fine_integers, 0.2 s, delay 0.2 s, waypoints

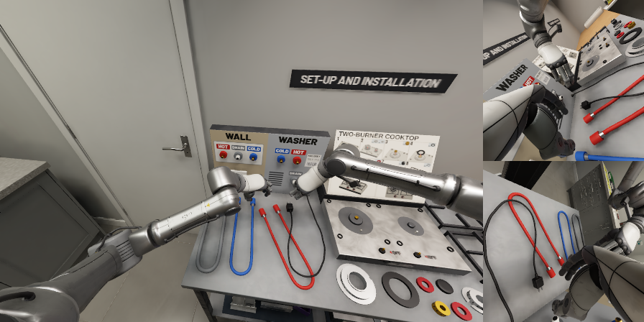R 675 -170 1031, 51 1 -86, -50 82 -29, 47, tips 13 19 134, 25 82 136, 7 82 135, -11 44 71. L 622 12 1031, 32 -8 -95, -49 84 -23, 49, tips 13 -18 134, 26 -83 136, 7 -84 136, -11 -44 71. Base. Camera 142 11 1592, 77 11 -62, 14 -99 0
67519,-17019,103074,-8004,24948,-2038,4697,1345,1922,13382,2544,8241,13559,662,8237,13547,-1082,4351,7131,62238,1195,103065,-7769,27366,-2321,4905,1328,-1819,13388,2554,-8314,13559,659,-8375,13581,-1081,-4383,7147,0,0,0

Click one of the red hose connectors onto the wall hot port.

68089,-13909,99074,-6171,27236,2584,4743,1344,1820,13385,2543,8249,13560,693,8303,13509,-1112,4352,7163,62659,-1776,98065,-6570,26960,-873,4851,1322,-1788,13426,2555,-8306,13560,657,-8392,13586,-1079,-4399,7162,23,74,-7
